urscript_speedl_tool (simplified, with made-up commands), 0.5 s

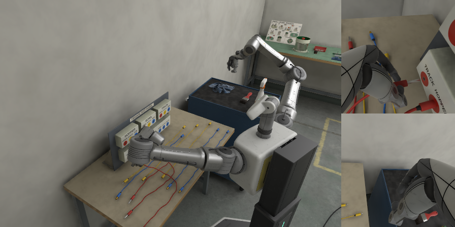R 417 708 1630, -16 99 -6, -33 0 94, 9, tips 17 32 122, 18 69 124, 6 47 80, -10 43 72. L -207 1094 1151, -33 78 53, 49 -34 80, 2, tips 18 -37 122, 19 -62 124, 7 -49 68, -11 -47 61. Base. Camera 1171, 0 54 84, 100 -1 0

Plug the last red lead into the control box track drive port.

right: speedl(in_tool([0.000, 0.000, 0.000, 0.00, 0.00, 0.00]), a=5)
right: rq_move(232)
right: set_thumb([0.000, 0.000, 0.000])
right: set_index([0.000, 0.000, 0.000])
right: set_middle([0.000, 0.000, 0.000])
right: set_ring([0.000, 0.000, 0.000])
left: speedl(in_tool([0.021, 0.002, 0.008, -0.01, -0.02, -0.01]), a=5)
left: rq_move(255)
left: set_thumb([0.000, 0.000, 0.000])
left: set_index([0.000, 0.000, 0.000])
left: set_middle([0.000, 0.000, 0.000])
left: set_ring([0.000, 0.000, 0.000])
set_base([0.000, 0.000, 0.000])
